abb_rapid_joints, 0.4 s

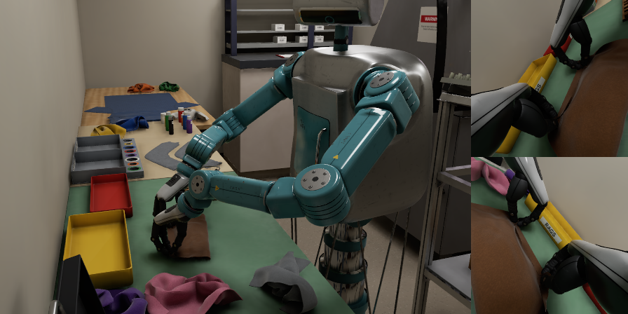R joints 51 27 -68 98 23 -66 49, 514 -70 18, 3 1 -100, 95 31 3, 0, tips 15 41 123, 21 55 125, 4 56 125. L joints 60 31 -76 90 43 -49 28, 536 80 18, 3 -2 -100, -81 58 -3, 0, tips 14 -41 123, 21 -55 125, 4 -56 125. Torso joints 342. Base. Camera 670 1115 589, -27 -91 -31, -96 28 0
T_ROB_R: MoveAbsJ [50.8,27.1,-67.9,98.2,22.6,-66.0,49.5], vmax, fine, tool0;
T_ROB_R: g_MoveTo 0.0;
T_ROB_R: Set_thumb [15.3,40.7,123.2];
T_ROB_R: Set_index [21.0,55.3,124.9];
T_ROB_R: Set_middle [4.3,56.1,124.6];
T_ROB_L: MoveAbsJ [60.1,31.2,-75.7,90.0,43.1,-48.9,27.5], vmax, fine, tool0;
T_ROB_L: g_MoveTo 0.0;
T_ROB_L: Set_thumb [14.4,-40.9,123.0];
T_ROB_L: Set_index [21.4,-55.4,124.9];
T_ROB_L: Set_middle [4.3,-56.3,124.5];
Set_torso [342.1];
Set_base [0.0,0.0,0.0];

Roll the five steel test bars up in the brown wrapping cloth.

T_ROB_R: MoveAbsJ [51.3,26.4,-67.7,96.7,23.1,-65.5,48.9], vmax, fine, tool0;
T_ROB_R: g_MoveTo 21.7;
T_ROB_R: Set_thumb [15.4,28.1,124.7];
T_ROB_R: Set_index [21.2,65.7,125.7];
T_ROB_R: Set_middle [4.3,65.4,125.7];
T_ROB_L: MoveAbsJ [61.5,30.4,-77.0,88.6,43.8,-48.2,27.9], vmax, fine, tool0;
T_ROB_L: g_MoveTo 21.9;
T_ROB_L: Set_thumb [15.0,-28.0,124.3];
T_ROB_L: Set_index [21.3,-65.7,125.6];
T_ROB_L: Set_middle [4.3,-65.2,125.4];
Set_base [-0.1,0.0,0.0];
